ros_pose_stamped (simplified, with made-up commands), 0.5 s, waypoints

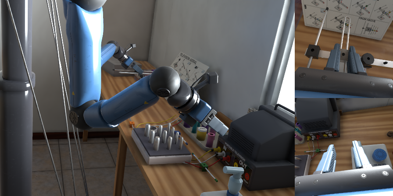R 428 -438 284, 82 7 -57, 9 -100 0, 40. L 522 605 167, 81 0 -59, 0 -100 -1, 21. Base. Camera -41 -1144 610, 32 89 -31, 95 -30 12
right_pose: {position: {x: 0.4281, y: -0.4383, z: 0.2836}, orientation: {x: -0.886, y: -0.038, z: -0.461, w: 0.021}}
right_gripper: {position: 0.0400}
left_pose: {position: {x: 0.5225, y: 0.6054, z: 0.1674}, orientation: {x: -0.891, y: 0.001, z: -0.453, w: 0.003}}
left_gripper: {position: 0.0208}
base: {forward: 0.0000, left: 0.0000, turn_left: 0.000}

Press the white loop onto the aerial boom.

right_pose: {position: {x: 0.4280, y: -0.4386, z: 0.2836}, orientation: {x: -0.886, y: -0.038, z: -0.461, w: 0.021}}
left_pose: {position: {x: 0.5221, y: 0.6055, z: 0.1443}, orientation: {x: -0.891, y: -0.002, z: -0.454, w: -0.003}}
left_gripper: {position: 0.0000}
base: {forward: 0.0001, left: -0.0002, turn_left: 0.000}
